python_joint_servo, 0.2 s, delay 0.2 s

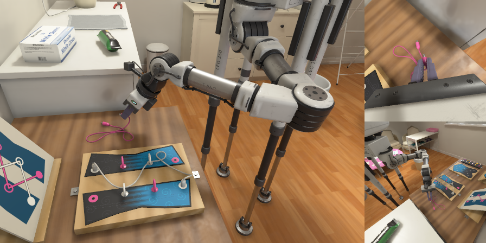R joints -58 81 93 135 104 60 -10, 621 -177 56, 21 -53 -82, -93 -37 0, 10. Torso joints 594. Base. Camera 1027 369 505, -64 -50 -58, -65 76 6
arm.servo_j([-1.016, 1.411, 1.619, 2.359, 1.820, 1.047, -0.171])
arm.gripper.move(0.010)
torso.move(0.594)
base.move(0.000, 0.000, 0.000)

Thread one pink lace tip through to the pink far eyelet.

arm.servo_j([-1.308, 1.425, 1.575, 2.404, 1.691, 1.061, -0.024])
arm.gripper.move(0.000)
